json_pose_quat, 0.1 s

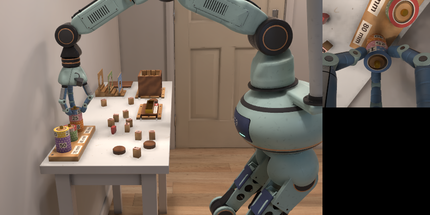R 623 -63 98, 0 0 -100, 98 -17 1, 40, tips 0 -25 146, 25 14 147, -27 15 147. Camera 489 1165 501, -12 -94 -32, -99 14 -2
{"arm": {"position": [0.623, -0.063, 0.098], "rotation": [0.003, 0.766, 0.642, 0.000], "gripper": 0.040, "thumb": [0.000, -0.025, 0.146], "index": [0.025, 0.014, 0.147], "middle": [-0.027, 0.015, 0.147]}}

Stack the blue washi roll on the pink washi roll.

{"arm": {"position": [0.622, -0.063, 0.096], "rotation": [0.002, 0.766, 0.642, 0.000], "gripper": 0.048, "thumb": [0.000, -0.030, 0.146], "index": [0.029, 0.016, 0.147], "middle": [-0.031, 0.017, 0.147]}}
